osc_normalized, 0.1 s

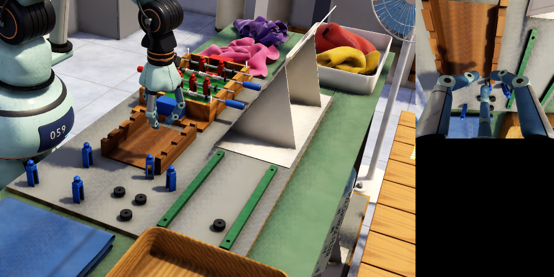R 375 -29 130, 0 1 -100, 90 -44 0, 25, tips 0 -20 146, 17 10 147, -18 10 147. Base. Camera 885 -963 726, -32 79 -52, 91 41 6

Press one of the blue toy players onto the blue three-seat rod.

[0.033, -0.135, -0.030, -0.001, 0.006, -0.048, 0.65, 0.000, 0.000, 0.000, 0.000, 0.000, 0.000, 0.000, 0.000, 0.000, 0.000, 0.000, 0.000]
